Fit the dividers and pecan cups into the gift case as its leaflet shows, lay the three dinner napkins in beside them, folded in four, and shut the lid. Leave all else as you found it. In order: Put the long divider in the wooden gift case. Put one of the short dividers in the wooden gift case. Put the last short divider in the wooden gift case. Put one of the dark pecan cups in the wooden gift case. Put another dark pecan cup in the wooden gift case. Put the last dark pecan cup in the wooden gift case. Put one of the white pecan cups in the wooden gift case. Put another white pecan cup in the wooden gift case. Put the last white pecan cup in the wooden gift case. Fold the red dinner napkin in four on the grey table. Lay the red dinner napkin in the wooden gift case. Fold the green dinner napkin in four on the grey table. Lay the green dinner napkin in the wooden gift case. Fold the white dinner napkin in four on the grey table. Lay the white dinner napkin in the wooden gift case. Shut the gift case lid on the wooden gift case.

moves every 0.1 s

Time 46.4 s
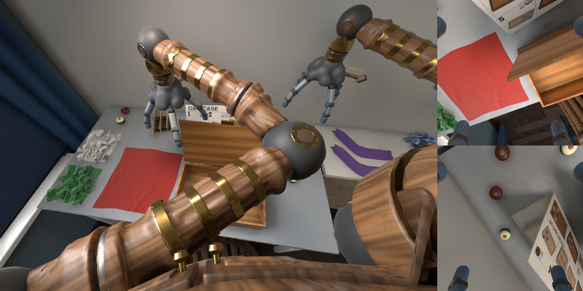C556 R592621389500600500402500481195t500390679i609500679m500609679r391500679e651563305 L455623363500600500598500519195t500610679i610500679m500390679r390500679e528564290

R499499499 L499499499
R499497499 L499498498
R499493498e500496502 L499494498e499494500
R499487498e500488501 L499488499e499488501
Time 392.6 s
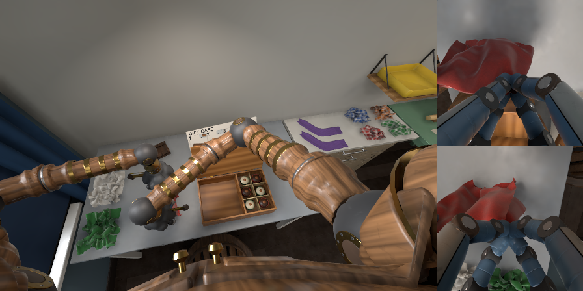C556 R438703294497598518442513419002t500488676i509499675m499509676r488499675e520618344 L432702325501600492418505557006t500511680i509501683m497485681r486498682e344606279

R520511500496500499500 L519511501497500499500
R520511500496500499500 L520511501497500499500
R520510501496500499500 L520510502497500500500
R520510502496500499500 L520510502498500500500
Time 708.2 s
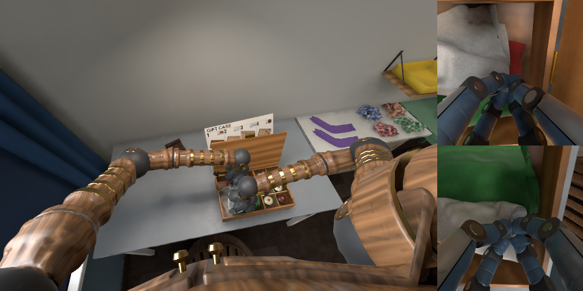C556 R524728311499600503443502418004t500489680i515501680m500513681r486501679e620619322 L519728344499600504418496557003t500507683i511499681m499485679r491497683e422629319

R506501500 L506501500
R504501499 L505500499
R502501499 L503500499
R501500500 L501500499
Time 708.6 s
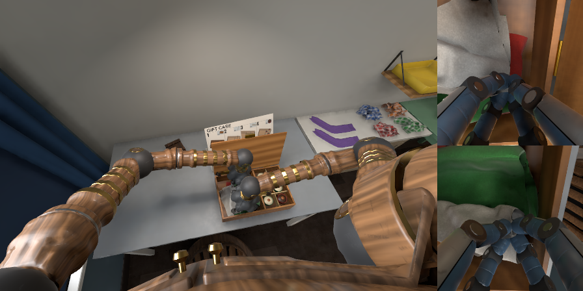C556 R526729311499600503443502418004t500489680i515501680m500513681r486501679e621618321 L522729345499600504418496557003t500507683i511499681m499485679r491497683e425630319

hold
hold
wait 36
R500500499 L500499499
R501500499
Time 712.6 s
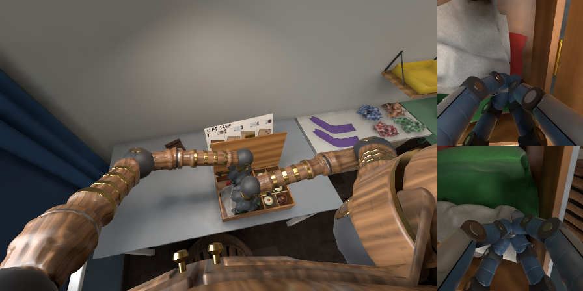C556 R527729311499600503443502418004t500489680i515501680m500513681r486501679e621617321 L522729345499600504418497557003t500507683i511499681m499485679r491497683e425630319

R503499499 L501499499e504497502
R504499500 L502499499e505497503
R504500500 L503500500
R505500500 L504500499
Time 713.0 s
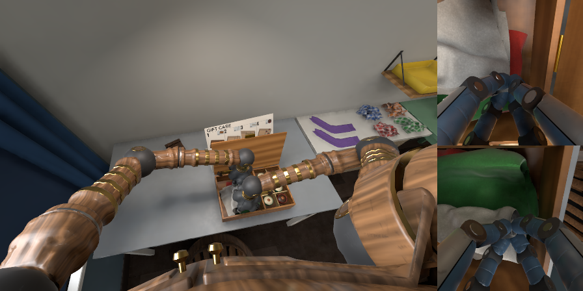C556 R529729312500600503443502418004t500489680i515501680m500513681r486501679e622616321 L523729345498600504418496557003t500507683i511499681m499485679r491497683e426629320

R506499500 L504499499
R505500500 L503499499
R504500500 L502499500
R504499500 L502499500
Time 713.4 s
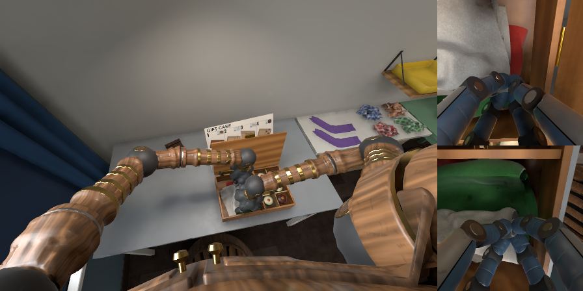C556 R531729312500600503443502418004t500489680i515501680m500513680r486501679e624615320 L525729345498600504418496557003t500507683i511499681m499485679r491497683e428629320

R503499500 L502499499
R501500500
hold
R500499499
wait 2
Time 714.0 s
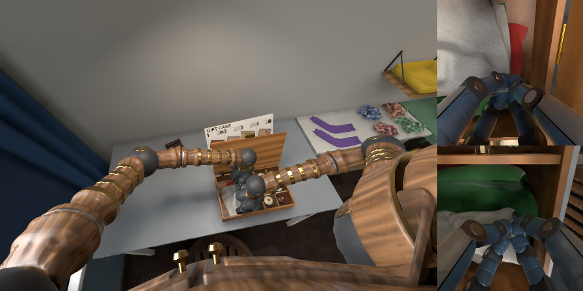C556 R532729313500600503443503418004t500490680i515501680m500513680r486501679e625614320 L525729345499600504418496557003t500507683i511499681m499485679r491497683e429629320

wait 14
R499500499500500500500t500516490i476499485m500476485r520499487 Lt500479488i475501483m501520487r529503483
R500499499t500504494i490499491m500490491r508499493 L500500499t500493494i489501490m501509493r512503492
R500499499t500485500i507499497m500508497r492499498 Lt500510498i507501496m501495499r492503496
Rt500484500i514499499m500516499r485499501 L500499499t500513496i514500498m501489501r483503498
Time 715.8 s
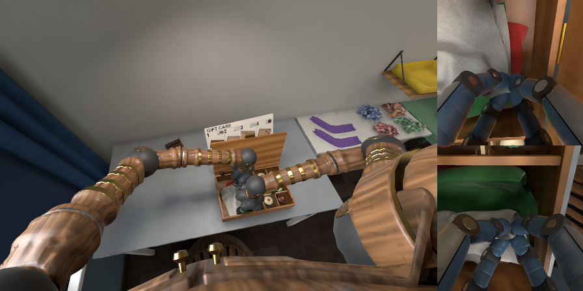C556 R532729313500600504443503418007t500486678i515501677m500513677r485500677e625614320 L526729345499600504418496557005t500510681i513500679m499485677r490498682e429629320

Rt500482500i516499501m500518501r484500502 Lt500515499i515500500m501487502r481502500
Rt500493499i510499502m500511502r490500502 Lt500511499i511500501m501492502r488501499
Ri503500501m500504501r497500501 Li504500501m500497501r496500498
hold
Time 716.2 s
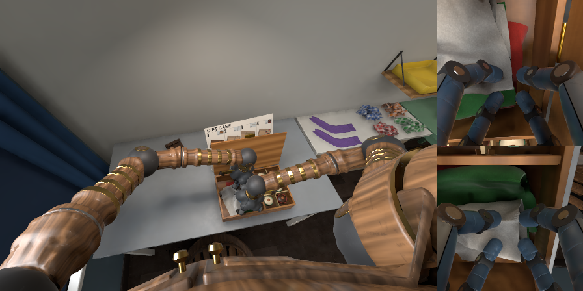C556 R532729313500600504443503418039t500471678i529500679m500529679r471500679e625614320 L526729345499600504418497557032t500526679i527500679m500474679r475500679e429629320

R500499499 L500499499
R501499499 L501499499i499500500m500501500
R502499500 L502499499
R503499500 L504499499r498501501
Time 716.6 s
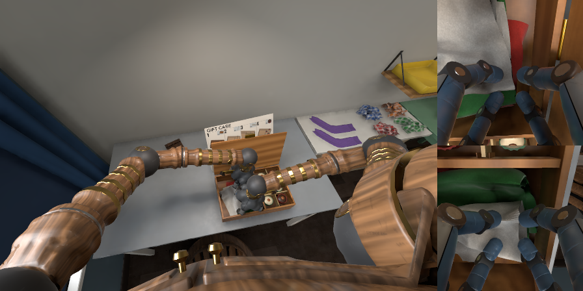C556 R533729313500600504443503418039t500471678i529500679m500529679r471500679e626613320 L527729346499600504418497557032t500526679i526500679m500474679r475500678e430629320

R504499500 L505499499
R505498500 L505499499
R505498500 L505499499
R504499500 L505499499
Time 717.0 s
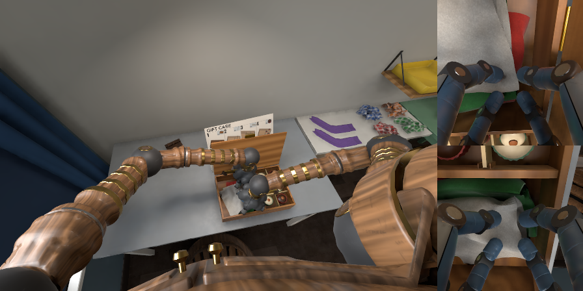C556 R535728313499600504443503418039t500471678i529500679m500529679r471500679e627611319 L529729346499600504418497557032t500526679i526500679m500474679r474501679e432629320

R503499500 L504499498r500499500
R502498499 L503499498
R502498499 L502499498r501500500
L501499498
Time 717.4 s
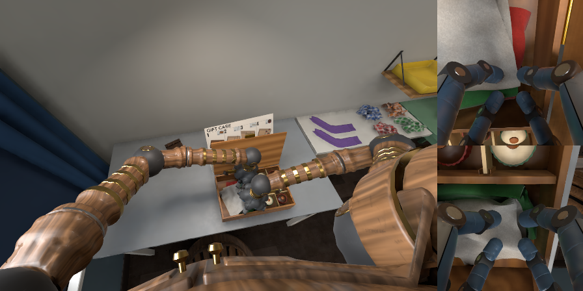C556 R537728313499600504443503418039t500471678i529500679m500529679r471500679e628610319 L531729346499600504418497557032t500526679i526500679m500474679r474500679e434629320

L501500499
L500500499
hold
hold
R500498499 L499496498t500502500i502500500m500498500r498500500
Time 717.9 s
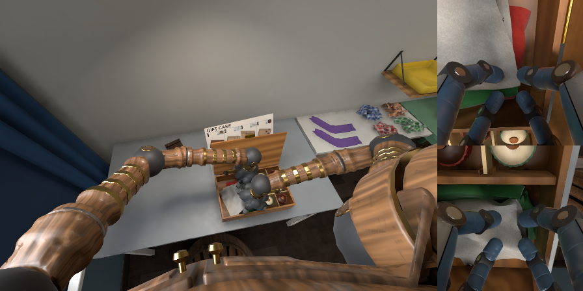C556 R537728313499600504443503418039t500471678i529500679m500529679r471500679e628610319 L531729346499600504418497557032t500526679i526500679m500474679r474500679e434629320

R500496499 L499493498
R500493500e502496500 L498488498
R500491500 L497482498
R501489500 L494475498
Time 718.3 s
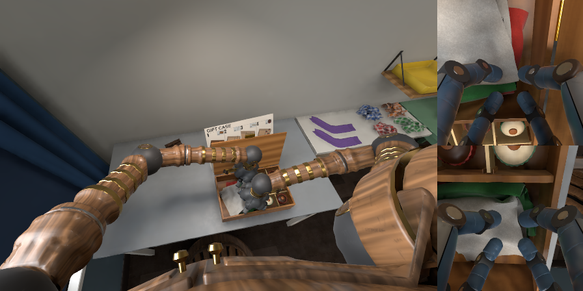C556 R537725314499600505443503418039t500471678i529500679m500529679r471500679e629609318 L530724346499600504418497557036t500528679i527500679m500473679r473500679e432627321

R501486500 L492471497e488489508
R502484501 L486470496e483488508
R502482501 L479473495499500500500e477491504
R504482501 L474475494e473493501
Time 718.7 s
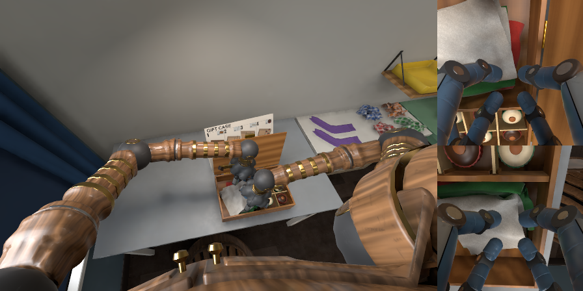C556 R538717314500600504443503418039t500471678i529500679m500529679r471500679e631604319 L523711344500600504418497557036t500528679i528500679m500472679r473500679e424623324

R506484501 L471477493498500500500e471493500
R508485502499500500500 L469479492e470493499
R510486502 L469479492498500500500
R512487502 L470480493497500500500
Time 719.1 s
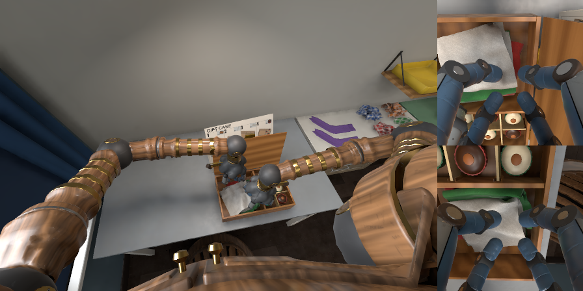C556 R543711316499600503443502418039t500471678i529500679m500529679r471500679e635597319 L510701341501600502418499557036t500528679i528500679m500472679r473500679e409620323

R514487503499500500500 L472483495497499500500
R514488503 L476486496495496497500
R514488503 L479489498493492493500
R514488503499500499500 L482492499492490491500
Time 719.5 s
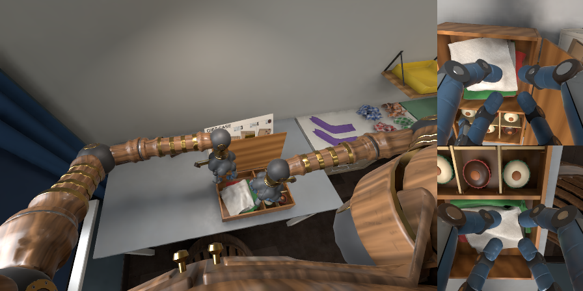C556 R549706317499600502443501418039t500471678i529500679m500529679r471500679e640588317 L500695340508600494414510550036t500528679i528500679m500472679r473500679e396621318

R514489504 L483494499492490491500
R514489504499500500500 L484494500492490492500
R515490504499500500500 L484494500492491492500
R517491504 L485495500492491491500e478508480
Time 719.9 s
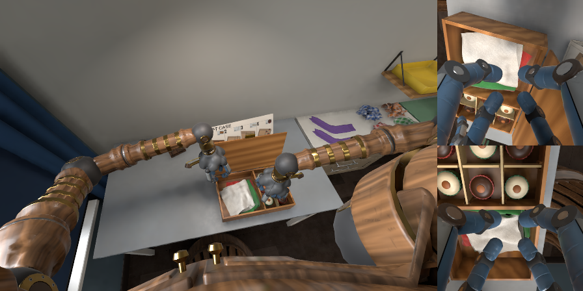C556 R556701320500600500443500418039t500471678i529500679m500529679r471500679e644578315 L494693339523596485410527534036t500528679i528500679m500472679r473500679e385626308

R516492504500501500500 L485495500493490491500
R516493503500502500500 L484494500493490491500
R516494504500502500500e508486489 L484494499493490491500
R517496505500503500500e508488488 L484494499492491491500
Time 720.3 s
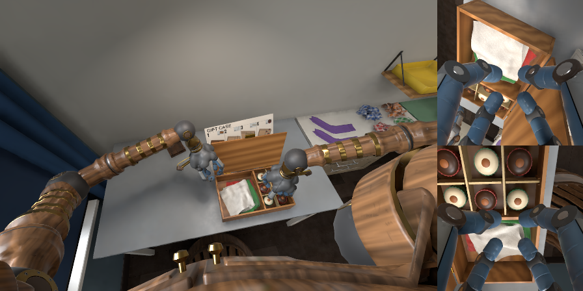C556 R564699322500600500441500419039t500471678i529500679m500529679r471500679e648570310 L488690340539590479411542516036t500528679i528500679m500472679r473500679e376630297

R517497505500503500500e510494483 L484495499492491491500
R517497505500503499500e512503477 L484495499493490491500
R518497505500503499500e510500480 L485494499493490491500
R518497505500503500500 L485494499492491491500
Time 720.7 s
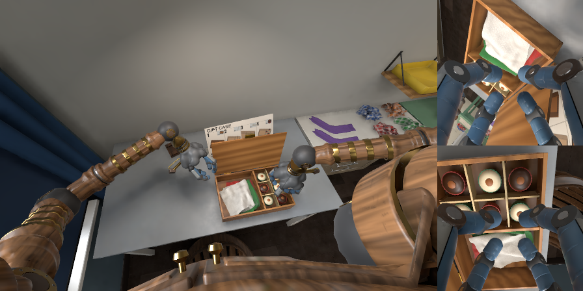C556 R572698325500600500437500422039t500471678i529500679m500529679r471500679e653569301 L482688340554581476417555497036t500528679i528500679m500472679r473500679e370636285

R517497505500503500500 L484495499492491491500
R517497506500503500500 L484495499493491491500
R517497506500503500500 L485495499493491491500
R518497505500502500500 L485495499492490491500
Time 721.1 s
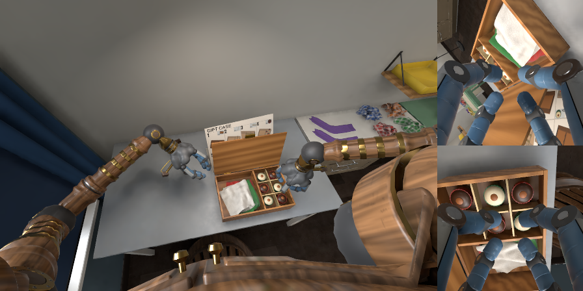C556 R579697328500600499434499425039t500471678i529500679m500529679r471500679e656563296 L477686340566571477425564482036t500528679i528500679m500472679r473500679e367641273

R518497505501503500500 L485495499492490491500
R518497505501503499500 L487495500493491491500
R517497505500503500500 L490496502493491491500
R517497505500503500500 L493497506492491491500
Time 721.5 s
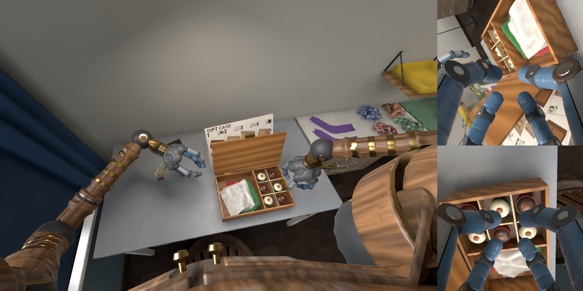C556 R589696331500600500430500428039t500471678i529500679m500529679r471500679e657558292 L472683342580556481441571461036t500528679i528500679m500472679r473500679e368647263

R517497505500503500500 L496497508492491491500
R518497505500503500500 L498498509493490491500
R518497505500502500500 L499498510493490491500
R517497505500502499500 L500497510493491491500e509509494
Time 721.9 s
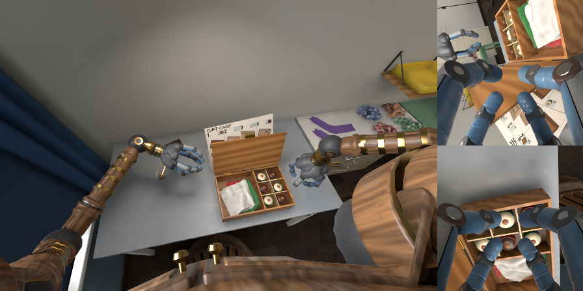C556 R597695334500600499428499431039t500471678i529500679m500529679r471500679e658554289 L472681347590543487458572445036t500528679i528500679m500472679r473500679e373652257

R517497505500503499500 L499497510493490492500
R517497505500503500500 L499497510493490491500
R517497505501503500500 L499497510493490491500
R518497505501503500500 L500497510493490491500
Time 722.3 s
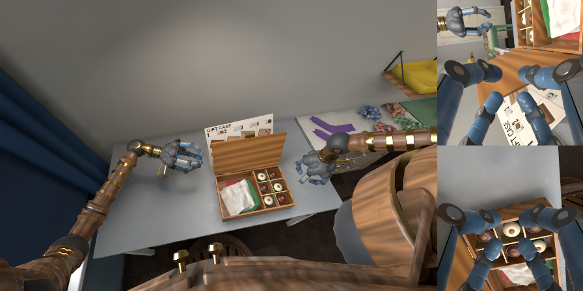C556 R605694336500600500424500435039t500471678i529500679m500529679r471500679e659550286 L472680352595530497477569432036t500528679i528500679m500472679r473500679e377656253

R518497505500503500500 L500497510493490491500
R517497505500503500500 L499497510493490491500
R517497505500503500500 L499497510493491491500
R517497505500503500500 L499498510493490491500
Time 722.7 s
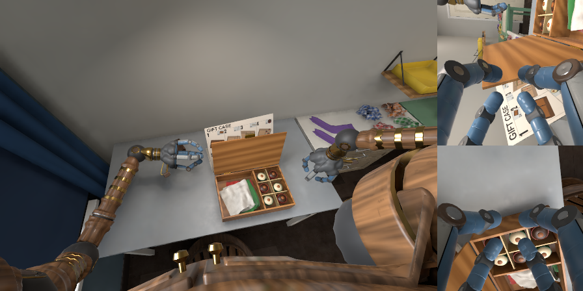C556 R613693339500600499421499438039t500471678i529500679m500529679r471500679e659547284 L472678358598517509497563422036t500528679i528500679m500472679r473500679e384660249

R517497505500503499500 L500498509493490491500e515509490
R516497504500502499500 L501497508493491491500
R515497504501502500500 L500497508494492492500
R512497503501502500500 L499498506495493494500
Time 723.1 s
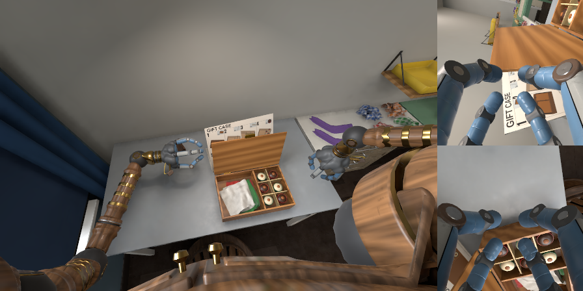C556 R620692342500600500419500441039t500471678i529500679m500529679r471500679e659546282 L472677363598506521515554417036t500528679i528500679m500472679r473500679e391664244

R509497502 L500498504496495496500
R505498502500501500500 L499498502498496497500
R503499501 L499499501499497498500
hold
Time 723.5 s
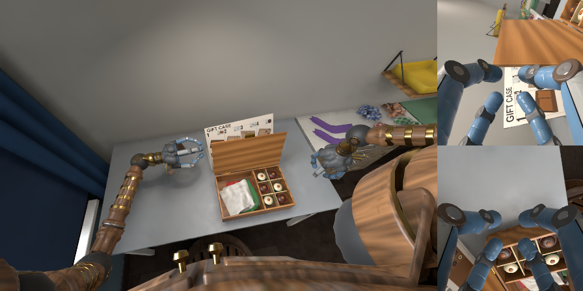C556 R623692343500600500418500442039t500471678i529500679m500529679r471500679e659545281 L472676364596503526522550416036t500528679i528500679m500472679r473500679e395666242

hold
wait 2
L501499499
L504499499
L507499500
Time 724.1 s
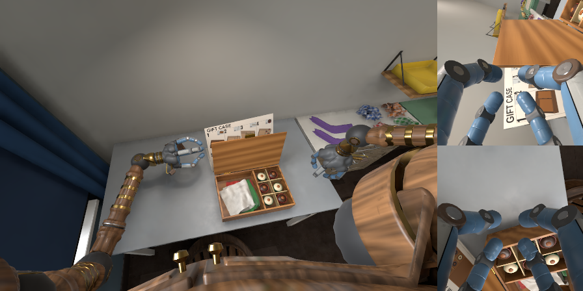C556 R623692343500600500418500442039t500471678i529500679m500529679r471500679e659545281 L473676364596503526521550416036t500528679i528500679m500472679r473500679e395666242

L510499500
L513500501
L514500502
L515499502
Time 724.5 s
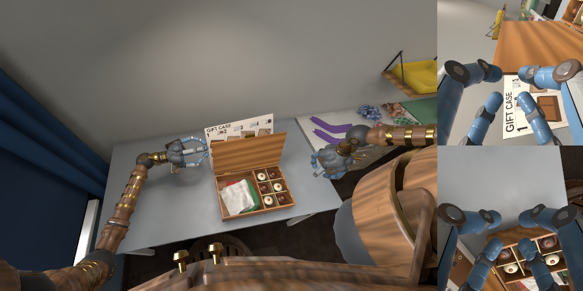C556 R623692343500600500418500442039t500471678i529500679m500529679r471500679e659545281 L479676366597503526521550416036t500528679i528500679m500472679r473500679e398667244

L515499501e503500506
L515499501
L514499501
L513499501
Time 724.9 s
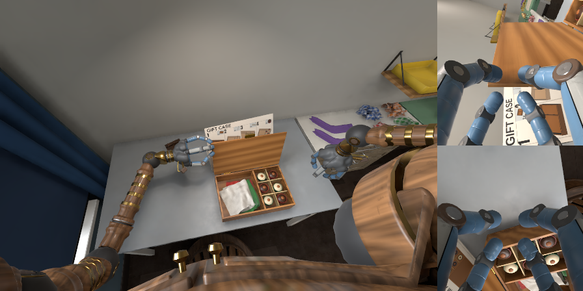C556 R623692343500600500418500442039t500471678i529500679m500529679r471500679e659545281 L486676367597503526521550416036t500528679i528500679m500472679r473500679e399667246

L511499501
L507500500
L504499499
hold
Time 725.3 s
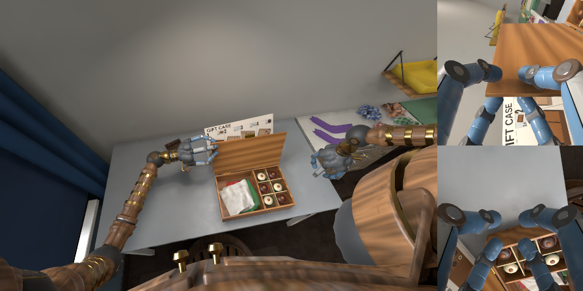C556 R623692343500600500418500442039t500471678i529500679m500529679r471500679e659545281 L490676367597503526521550416036t500528679i528500679m500472679r473500679e401668247

hold
hold
hold
L499499498501501500500
L500499496502501500500
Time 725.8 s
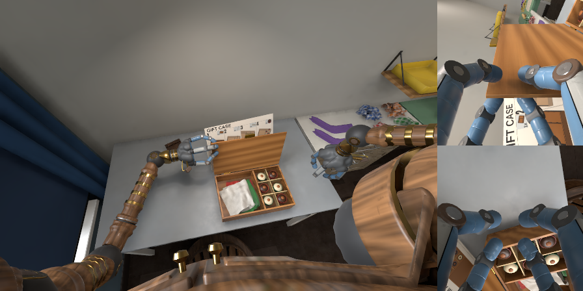C556 R623692343500600500418500442039t500471678i529500679m500529679r471500679e659545281 L490676367597503525521551416036t500528679i528500679m500472679r473500679e401667247

L500499495503501500500
L500498494504502500500
L500498493505502500500
L501498492506502500500
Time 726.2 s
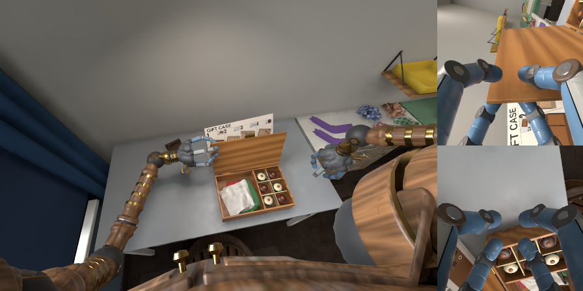C556 R623692343500600500418500442039t500471678i529500679m500529679r471500679e659545281 L490676365597501523519556420036t500528679i528500679m500472679r473500679e402668246

L501497490506503500500
L501497487506504501500e496499500
L502497486507504501500e496499499
L502497485508504501500
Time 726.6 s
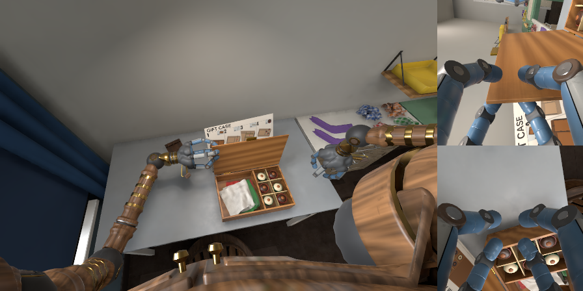C556 R623692343500600500418500442039t500471678i529500679m500529679r471500679e659545281 L491675360598500518514565425036t500528679i528500679m499472679r473500679e402668245

L502498484508504501500m501500499
L502498484509504501500
L503498484509504502500
L502499484508504502500
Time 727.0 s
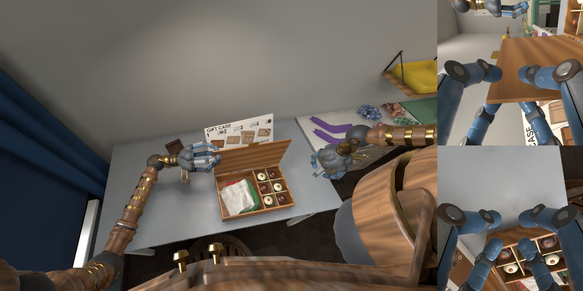C556 R623692343500600500418500442039t500471678i529500679m500529679r471500679e659545281 L493674353599501513508574434036t500528679i528500679m500472678r473500679e402668242

L501500484508505502500
L502500484508505502500
L502501485508504502500
L502501484508504502500
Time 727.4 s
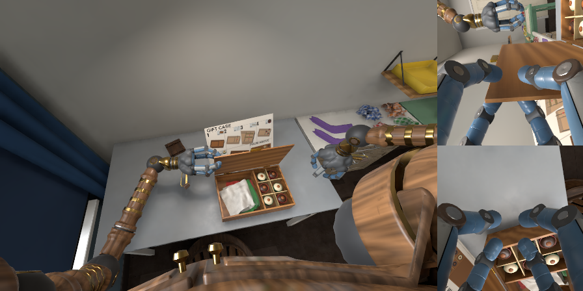C556 R623692343500600500418500442039t500471678i529500679m500529679r471500679e659545281 L494675348600502508503581442036t500528679i528500679m500472678r473500679e400668240

L502501484508504502500
L502502484508504502500
L502503484508504502500
L502503485508504502500
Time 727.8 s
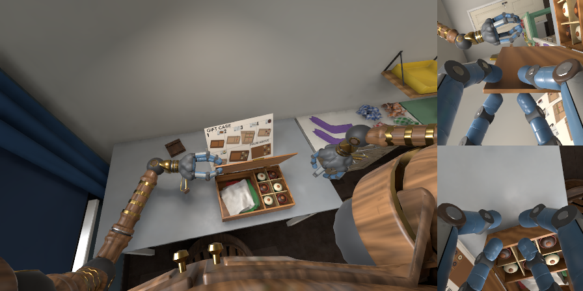C556 R623692343500600500418500442039t500471678i529500679m500529679r471500679e659545281 L495676340600505502496589454036t500528679i528500679m500472678r473500679e398668238

L503502485508504503500
L502503485508504503500
L502504485508504503500
L502505485508504503500
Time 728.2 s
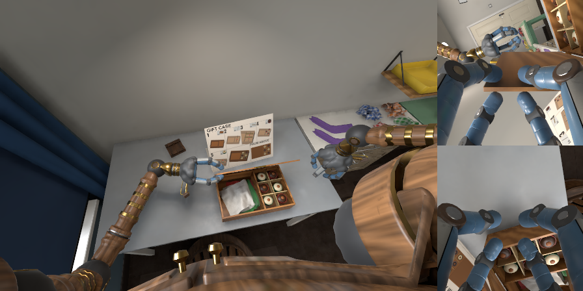C556 R623692343500600500418500442039t500471678i529500679m500529679r471500679e659545281 L497678334599510497490593466036t500528679i528500679m500472678r473500679e395667237

L502505486508504503500
L502505486507504503500
L501505486507503503500
L501506486508503504500
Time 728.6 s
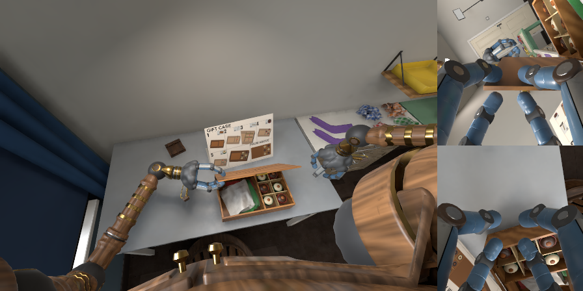C556 R623692343500600500418500442039t500471678i529500679m500529679r471500679e659545281 L498681329599515494484596476036t500528679i528500679m500472678r473500679e392665235

L502507487508503504500
L502507486508504503500
L502507487508504504500
L502507487507503504500
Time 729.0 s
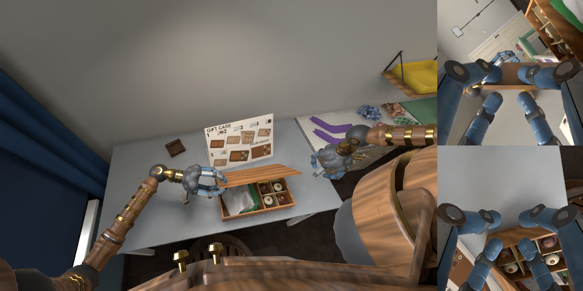C556 R623692343500600500418500442039t500471678i529500679m500529679r471500679e659545281 L499685323597522491477597491036t500528679i528500679m500472678r473500679e388664234

L502508487507503504500
L501508487508503504500
L501509488508503504500t500499500
L501509489507502504500
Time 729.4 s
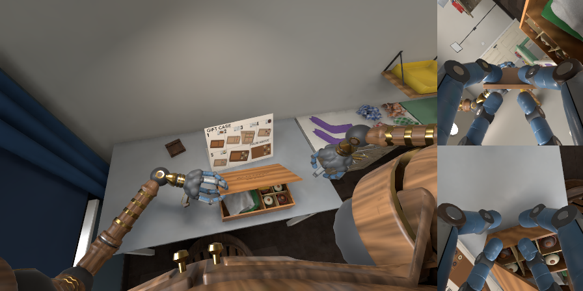C556 R623692343500600500418500442039t500471678i529500679m500529679r471500679e659545281 L500689318595529490471596503036t500528679i528500679m500472678r473500679e385663233

L501509489507502504500
L501510489508503504500
L502510489508503505500
L502510489507502505500
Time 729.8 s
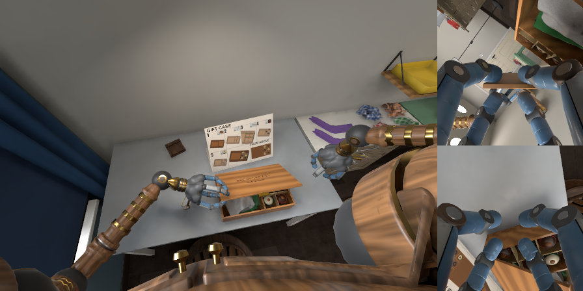C556 R623692343500600500418500442039t500471678i529500679m500529679r471500679e659545281 L501694313592537490465592515036t500528679i528500679m500472678r473500679e382661232

L501510490507502504500
L501511490508502504500
L501511491508502505500
L501511491507502505500e490494503
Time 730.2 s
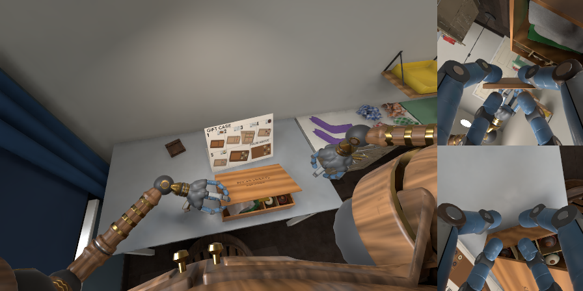C556 R623692343500600500418500442039t500471678i529500679m500529679r471500679e659545282 L502700310590544492459587527036t500528679i528500679m500472678r473500679e379659231

L501512491508502505500e484491508
L501512492508501505500e487492507
L500512493507501505500
L500511492507501505500
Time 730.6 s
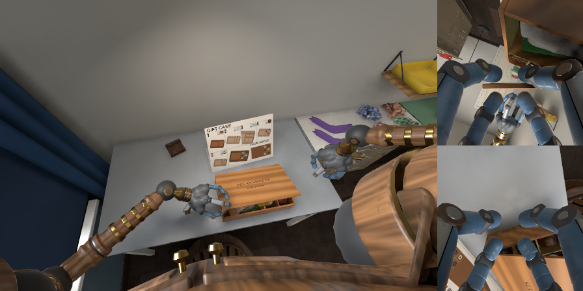C556 R623692343500600500418500442039t500471678i529500679m500529679r471500679e659545281 L503706306586551495454581537036t500528679i528500679m500472678r473500679e374656232

L500511493507501505500
L500510494506501504500t500499499
L500509495506501503500
L500508495505501503500
